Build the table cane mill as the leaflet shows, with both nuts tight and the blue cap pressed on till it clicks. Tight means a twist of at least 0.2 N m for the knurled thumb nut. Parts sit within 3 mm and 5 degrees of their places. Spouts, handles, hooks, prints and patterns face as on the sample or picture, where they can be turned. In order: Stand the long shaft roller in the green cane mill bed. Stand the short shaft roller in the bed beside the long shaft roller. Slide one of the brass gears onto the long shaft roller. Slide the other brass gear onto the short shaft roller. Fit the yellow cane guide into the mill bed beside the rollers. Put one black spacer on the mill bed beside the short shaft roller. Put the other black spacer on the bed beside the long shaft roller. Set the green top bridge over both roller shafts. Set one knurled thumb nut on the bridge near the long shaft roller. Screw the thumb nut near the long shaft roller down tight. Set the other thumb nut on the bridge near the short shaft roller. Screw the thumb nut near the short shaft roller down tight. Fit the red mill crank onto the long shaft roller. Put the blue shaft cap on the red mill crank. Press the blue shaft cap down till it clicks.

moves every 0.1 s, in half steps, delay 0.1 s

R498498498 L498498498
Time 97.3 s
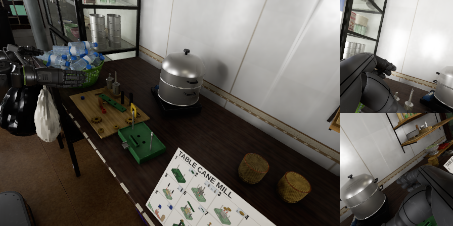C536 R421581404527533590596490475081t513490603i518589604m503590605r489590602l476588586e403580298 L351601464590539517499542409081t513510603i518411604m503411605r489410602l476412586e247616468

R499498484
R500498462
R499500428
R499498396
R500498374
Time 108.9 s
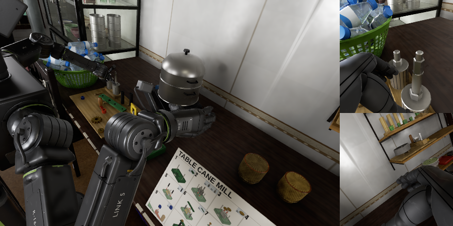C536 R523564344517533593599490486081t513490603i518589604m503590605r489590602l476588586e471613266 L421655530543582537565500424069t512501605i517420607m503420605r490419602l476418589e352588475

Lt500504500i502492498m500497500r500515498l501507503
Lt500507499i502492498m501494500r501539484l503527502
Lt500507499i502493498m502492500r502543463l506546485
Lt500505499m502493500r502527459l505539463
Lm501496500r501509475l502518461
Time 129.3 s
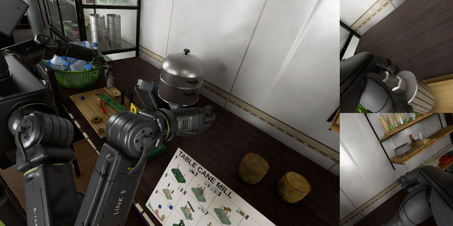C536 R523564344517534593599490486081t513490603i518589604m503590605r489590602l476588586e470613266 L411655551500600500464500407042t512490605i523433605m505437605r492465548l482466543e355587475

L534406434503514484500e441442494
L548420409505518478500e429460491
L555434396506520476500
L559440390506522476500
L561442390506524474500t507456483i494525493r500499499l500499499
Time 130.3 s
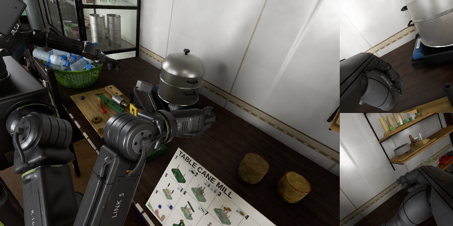C536 R523564344517533593599490486081t513490603i518589604m503590605r489590602l476588586e470613266 L435628509532595504441523423000t515455595i519451603m504463597r492464547l482465542e336578471

L543484423501518492500t497514509i501497503m501491509
L520490461t498510507i501499502m502494506
Lt499500502i501504500m501502501r500500502
Lt500496501i500506500m500504500
L498500500500500500500t500496500i500505500
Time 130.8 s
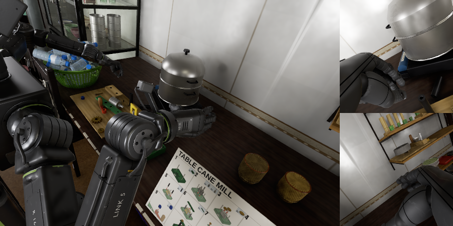C536 R523564344517533593599490486081t513490603i518589604m503590605r489590602l476588586e471613266 L441626499535594502436525428000t513466605i520451605m505456605r492466556l482467550e337577472

Lt500497500i500505500m500502500
L498498498i500506500
Lt501484494i498507497m499508496r500500499l500500499
Lt503471485i496513493m499514492r500500497l500500498
Lt503474487i497511494
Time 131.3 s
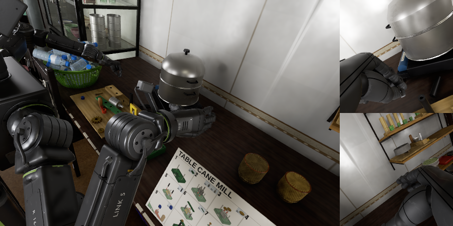C536 R523564344517533593599490486081t513490603i518589604m503590605r489590602l476588586e471613266 L441626499535594502436525428000t512460604i518456605m504459605r492466555l482467549e337577472

Lt503478489i499511495m500510494r500500497l501500498
Lt502488494i501507497m500505497l501500498
Lt500498498i500502499m500501499r500500498l501500498
Lt499501499i500499500m501500500r500500498l500500498
Lm501500500r500500498l500500498
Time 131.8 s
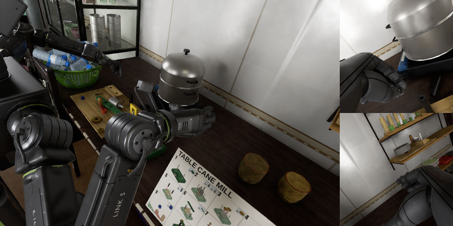C536 R523564344517533593599490486081t513490603i518589604m503590605r489590602l476588586e471613266 L441626499535594502436525428000t513461603i521455605m504459605r492467551l483467546e337577472

Li500501500m500501500r500499499l500499499
Lm499501500l500499500
L498500500t499499500m499500500
L500506498502500506500t499509502i500493502m500491502r499500501l500500501
L500516498505498514500t499527503i501479502m500475503r500500503l500500502
L502528498508496524500t499537501i500470500m500467501r500500504l500500503
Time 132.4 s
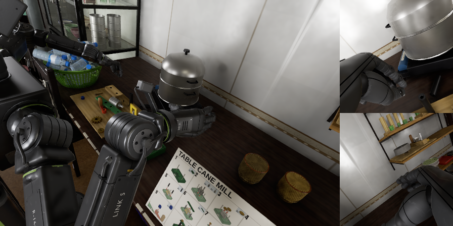C536 R523564344517533593598490486081t513490603i518589604m503590605r489590602l476588586e471613266 L441627499533594503435525428001t513466604i521451607m504454606r492466551l482466546e337577472

L504538496508494532500t500530499i499479499m500476499r500501503
L504546496510494535500i499485498m501484498r500500502
L504550496511494539500i499493499r500500502l500500501
L504550496511494539500
L506550496511494541500m500499499e578492503
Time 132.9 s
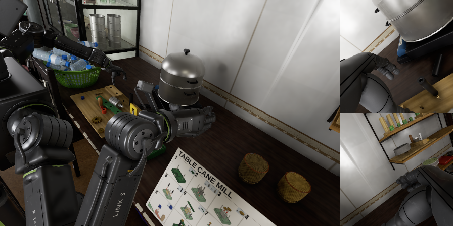C536 R523564344517533593598490486081t513490603i518589604m503590605r489590602l476588586e471613266 L441638499505599511433512426067t512501604i520421606m505421606r492466555l482466549e350576473

L506550496513494539500t500499500m500500499l500501501e582492499
L504550498513494539500
L504552496513494539500
L504552496511494541500
L504554496511494541500
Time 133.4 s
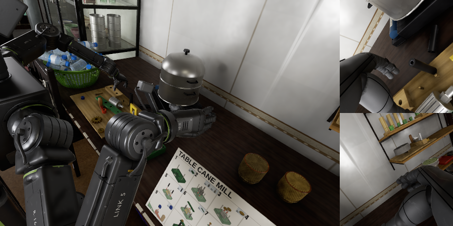C536 R523564344517533593598490486081t513490603i518589604m503590605r489590602l476588586e471613266 L442650499474595519436498424066t512500604i520421606m505421605r492466556l482467550e368576472

L504556498513494539500
L500564498512494537500
L494572500510496535500e579538477
L490566503508496526500e553540483
L488554505505498514500e531536490
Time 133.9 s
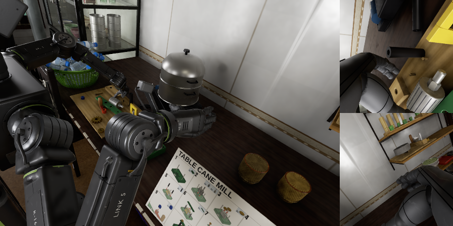C536 R523564344517533593599490486081t513490603i518589604m503590605r489590602l476588586e471613266 L441664499448582525441487420066t512500604i520421606m505421605r492466556l482467550e385583468

L490534503502500506500e512524495
hold
hold
hold
hold
L490514501
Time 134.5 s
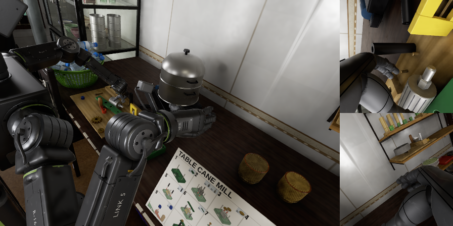C536 R523564344517533593599490486081t513490603i518589604m503590605r489590602l476588586e471613266 L440668499446580526441486420066t512500604i520421606m505421605r492466556l482467550e387586468

L482530503
L476540506500500498500
L476540508
L477534510
L478530507
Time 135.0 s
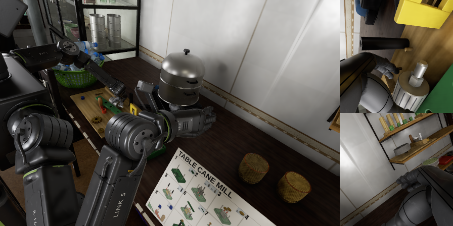C536 R523564344517533593599490486081t513490603i518589604m503590605r489590602l476588586e471613266 L437675500446580526441486420066t512500604i520421606m505421605r492466556l482467550e385591469

L484518505
hold
hold
Lt500496500i500501499m500503500
Lt500494500i500503499m500505500
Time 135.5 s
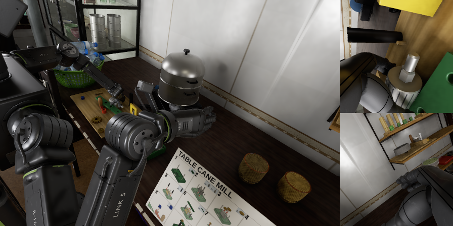C536 R523564344517533593599490486081t513490603i518589604m503590605r489590602l476588586e471613266 L435678501446580526441486420065t512499604i520421606m505422605r492466556l482467550e384592469

Lt500494500i500504500m500505500
Lt500494500i500506500m501505500
Lt500495500i500506500m501505500
Lt500495500i500505500m500505500
Lt500495500i500506500m499500500
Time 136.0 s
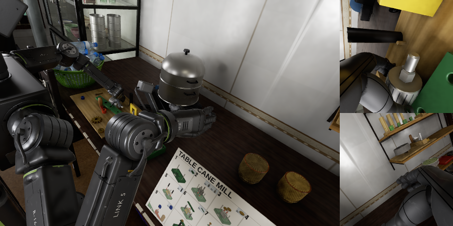C536 R523564344517533593599490486081t513490603i518589604m503590605r489590602l476588586e471613266 L435678501446580526441486420049t512490604i520429605m505428605r492466556l482467550e384592469

Lt500493500i500504500m500503500
Lt502476496i499512499m500512498r500500498l500500498
Lt504461488i498520497m500520495l501500498
Lt504457484i498523496m499522493r500500497
Lt504457483i498525495m499524493l501499498
Lr500500498
Lt505457483r500500498l500500498
Lr500500498l500500498
hold
Lr500500498l500500498
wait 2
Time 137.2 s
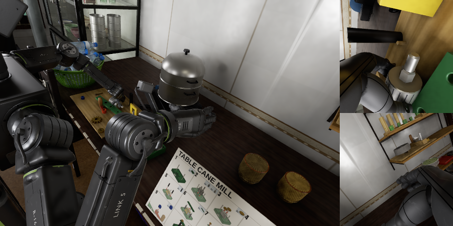C536 R523564344517533593599490486081t513490603i518589604m503590605r489590602l476588586e471613266 L435678501446580526441486420045t513488605i520430605m505430605r492466548l482466544e384592469

L496500502r500499498l500499499
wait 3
Lr499499499l500499499
hold
L498496502
L498478500
L496454500e492464505
L496418500502498496500
L494392500503492490500
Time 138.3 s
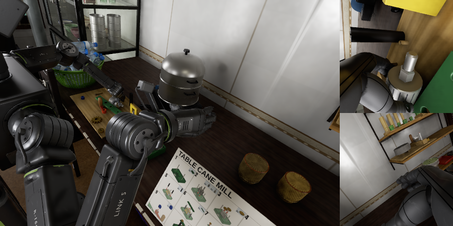C536 R523564344516534593599490486081t513490603i518589604m503590605r489590602l476588586e471613266 L434676502446581525441486420045t515488605i520430605m505430605r491465547l482465542e383590469

L490396501505484478500t501457482i497526494m500520493r500499500
L484422503504478470500t504461481i496532491m500518493
L479462509504476466500t502488495i499514496m500510498
L477480512504474464500t498521511i501494503m501492506r500502509l501502508e454490509
L482490507502482474500t498517510i501498502m501495506
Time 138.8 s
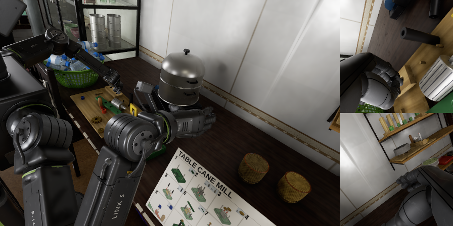C536 R523564343517533593599490486081t513490603i518589604m503590605r489590602l476588586e470613266 L432657503460589522451500413000t515453595i519449603m505455599r491464547l482465543e371579473

Lt498513508i500500502m500497505
Lt499501503r500500502
Lt500497501i500504500m500504500
Lt500499500m500501500
Lt500510500i500495500m500493500
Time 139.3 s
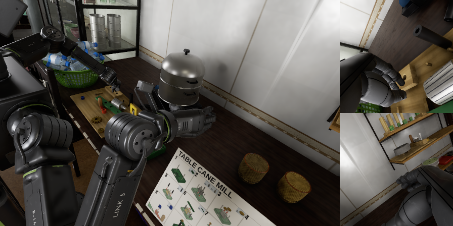C536 R523564344517533593599490486081t513490603i518589604m503590605r489590602l476588586e471613266 L431657503467592520457504410003t513466605i520450605m505452605r492466556l482467550e369579473

L500500498500502502500t500516500i500489500m500487500
L506504496498502504500t500519500i500484500m500483500
L512508493498504506500t500519500i500483500m500483500
L515512491497506508500t500518500i500483500m500483500
L519514487497508510500
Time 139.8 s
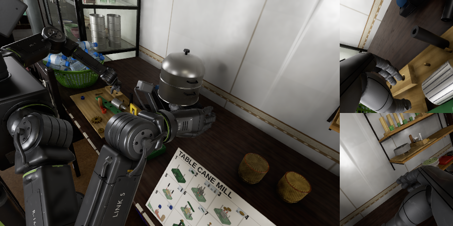C536 R523564344517533593599490486081t513490603i518589604m503590605r489590602l476588586e471613266 L432658503464591520455502411045t513489605i520431606m505431606r492466556l482467550e372579472

L523516486497508514500
L527520484495510516500
L529522484495510516500
L531524482495512516500
L529526482495512516500
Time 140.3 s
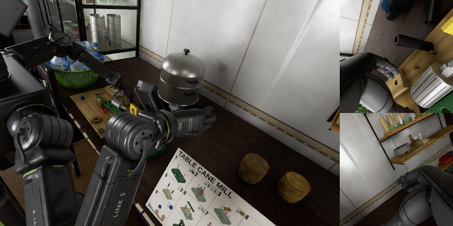C536 R523564344517533593598490486081t513490603i518589604m503590605r489590602l476588586e470613266 L437661500456588520450494414063t513498605i520423605m505423605r492466556l482467550e379582471

L529528482495512516500
L527528484495510516500
L525528484495508514500
L521522487497508512500
L517520489497508510500
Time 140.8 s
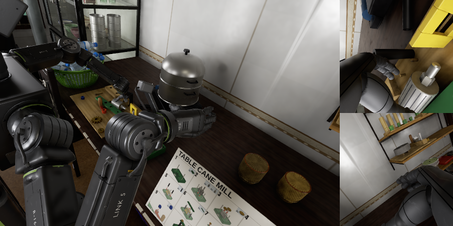C536 R523564344517533593599490486081t513490603i518589604m503590605r489590602l476588586e470613266 L444668496446582520444483419063t513498605i520423605m505423605r492466556l482467550e390588466

L512514493499506508500e525512486
L508510495e519506489
L502504498500502502500
hold
hold
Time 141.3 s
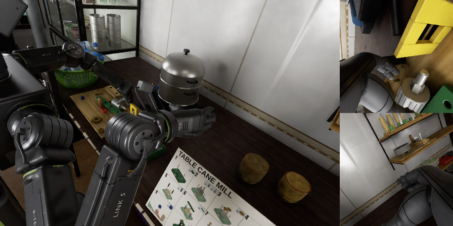C536 R523564344517533593599490486081t513490603i518589604m503590605r489590602l476588586e470613266 L447671495443579522442480421063t513498605i520423605m505423605r492466556l482467550e394590464

L488512503
L478524505498500500500
L472534508
L471534510
L472532508
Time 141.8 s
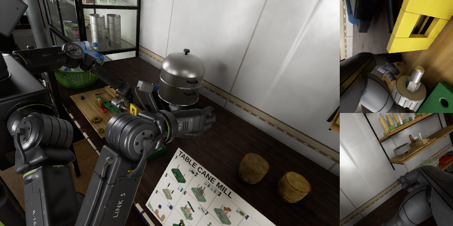C536 R523564344517533593599490486081t513490603i518589604m503590605r489590602l476588586e470613266 L444675496443579521442479421063t513498605i520423605m505423605r492466556l482467550e392592465

L476526508
L484516503
hold
hold
L498500500t500499500i500502500m500503500
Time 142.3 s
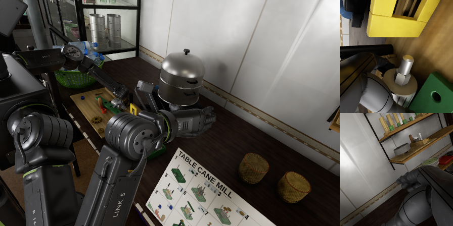C536 R523564344517533593599490486081t513490603i518589604m503590605r489590602l476588586e470613266 L440680497443579521442479421063t513498605i520423605m505423605r492466556l482467550e390594466

Lt500497500i500504500m500505500
Li500504500m500505500
Lt500497500i500504500m500505500
Lt500497500i500504500m500505500
Lt500497500i500505500m500500499
Lt500497500i500505500m500499500
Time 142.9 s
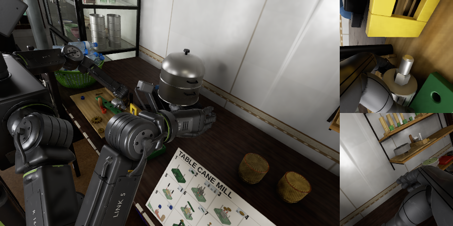C536 R523564344517533593599490486081t513490603i518589604m503590605r489590602l476588586e470613266 L440680497443579521442479421053t513494605i520429605m505429606r492466556l482467550e390594466

Lt500497500i500505500
Lt500497500i500499500
Lt500497500
Lt500501500
Lt501485498i499509499m500508498r500500499l500500499
Lt502469492i499518497m500516496r500500497l500500498
Lt504458485i498524495m499521494
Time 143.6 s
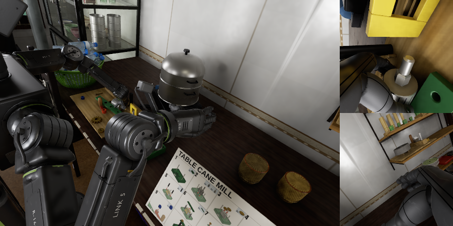C536 R523564344517533593599490486081t513490603i518589604m503590605r489590602l476588586e470613266 L440680497443579521442479421047t513490605i520431605m505429605r492466555l482467550e390594466

Ll500500498
Lt504458483i498525493m499524493r500500498l501500498
Li498525494r500500498
Lt504458483r500500498l500500498
hold
Lr500500498l500500498
hold
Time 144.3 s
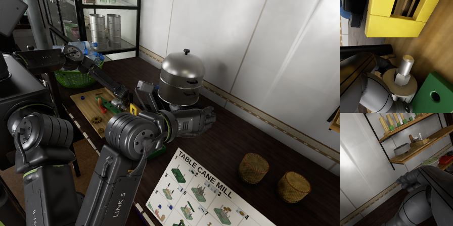C536 R523564344517533593599490486081t513490603i518589604m503590605r489590602l476588586e470613266 L440680497442579521442478421043t513488605i521434605m505431605r492466550l482467545e390595466

Lr500499498l500499498
L498496500
L498494500
Lt505457483r500499499l500499499
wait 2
L498494498
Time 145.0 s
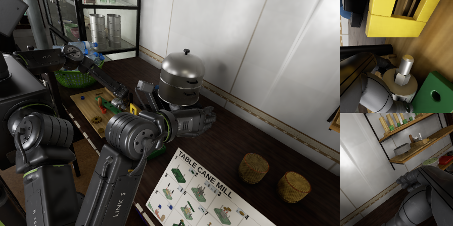C536 R523564344517533593599490486081t513490603i518589604m503590605r489590602l476588586e470613266 L440680497442579521442478421043t514488605i521434605m505431605r492465548l482465543e390594466

L498492498
L498488500
L498486500
L498482500
L498478498t501457483m500522494r500499499
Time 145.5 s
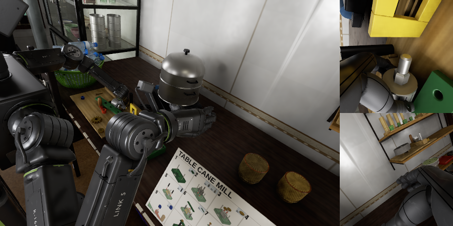C536 R523564344516533593599490486081t513490603i518589604m503590605r489590602l476588586e470613266 L440679497442579521442479421043t516488605i521434605m505431605r492465548l482465543e390593466

L498476498
L500474498
L500474498
Re502496500 L500468496t500458482m498524492e502480500
L500472496e502480500
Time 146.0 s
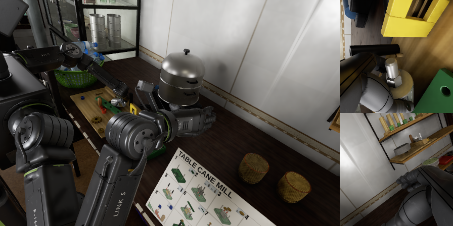C536 R523564344517533593599490486081t513490603i518589604m503590605r489590602l476588586e470613266 L440675497443579521442479422042t516487605i521434605m506430606r492464547l482465543e389591467

L500476498
L500484498
hold
Lt499459483
hold
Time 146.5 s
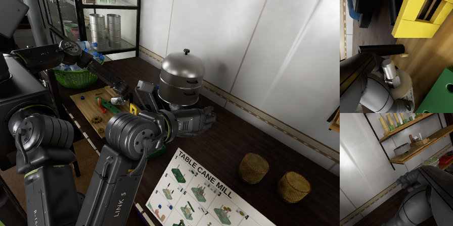C536 R523564344517533593599490486081t513490603i518589604m503590605r489590602l476588586e471613266 L440672497443579521442479421042t516486605i521434605m505430606r492464547l482465543e389589467

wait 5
L498486498
L498476496
L498466498t498459483
L498458500502498498500
L495444510501494490500
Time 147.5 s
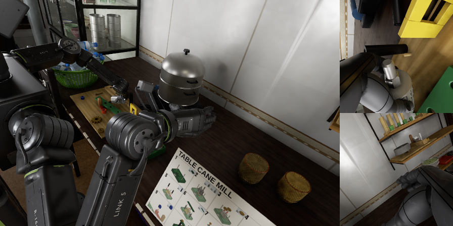C536 R523564344517533593599490486081t513490603i518589604m503590605r489590602l476588586e471613266 L440669497443579521442479421042t515486605i521434605m505430606r492464547l482465543e388587467

L489434521499488480500
L484438533498482470500e451466517
L480452539496478464500
L481464541496476462500
L481470543496476462500
